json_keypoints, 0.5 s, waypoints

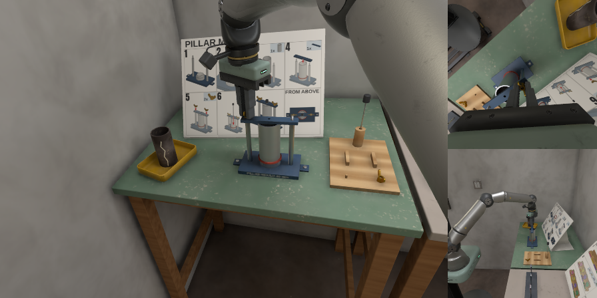R 571 364 156, 0 0 -100, 51 86 0, 12. Camera 8 213 460, 77 30 -57, 29 -95 -11
{"arm": {"points": [571.3, 364.1, 276.5, 563.3, 350.1, 156.5, 579.5, 377.3, 156.4]}}

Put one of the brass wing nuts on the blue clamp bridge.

{"arm": {"points": [571.0, 364.6, 275.5, 561.4, 365.0, 155.4, 581.3, 362.6, 155.5]}}
